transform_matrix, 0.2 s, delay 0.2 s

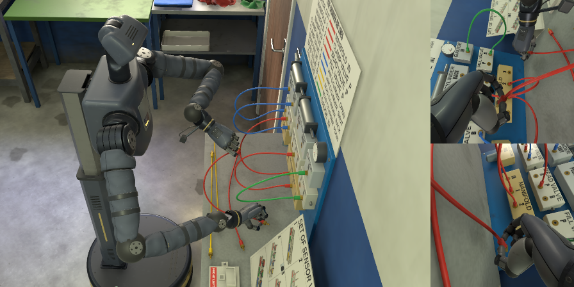R 572 -228 874, 71 -6 -71, 44 81 38, 3, tips 17 34 106, 19 58 108, 7 45 62, -10 44 55, -22 42 50. L 454 -10 1027, 62 17 -77, -50 84 -22, 2, tips 17 -34 106, 21 -58 108, 6 -45 62, -11 -43 55, -22 -42 50. Base. Camera 407 -1213 2197, -2 73 -68, 100 4 1
right matrix: -0.552 0.443 0.707 0.572 0.581 0.812 -0.055 -0.228 -0.598 0.380 -0.705 0.874; gripper: 0.003; thumb: 0.017 0.034 0.106; index: 0.019 0.058 0.108; middle: 0.007 0.045 0.062; ring: -0.010 0.044 0.055; little: -0.022 0.042 0.050
left matrix: -0.603 -0.500 0.621 0.454 -0.523 0.836 0.166 -0.010 -0.602 -0.225 -0.766 1.027; gripper: 0.002; thumb: 0.017 -0.034 0.106; index: 0.021 -0.058 0.108; middle: 0.006 -0.045 0.062; ring: -0.011 -0.043 0.055; little: -0.022 -0.042 0.050
base: 0.000 0.000 0.000

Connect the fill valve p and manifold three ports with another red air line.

right matrix: -0.622 0.237 0.746 0.584 0.494 0.858 0.139 -0.206 -0.608 0.455 -0.651 0.882; gripper: 0.000; thumb: 0.019 0.042 0.102; index: 0.020 0.048 0.102; middle: 0.007 0.044 0.063; little: -0.022 0.043 0.050
left matrix: -0.687 -0.296 0.663 0.513 -0.409 0.912 -0.016 -0.083 -0.601 -0.282 -0.748 1.057; gripper: 0.000; thumb: 0.020 -0.053 0.095; index: 0.022 -0.039 0.095
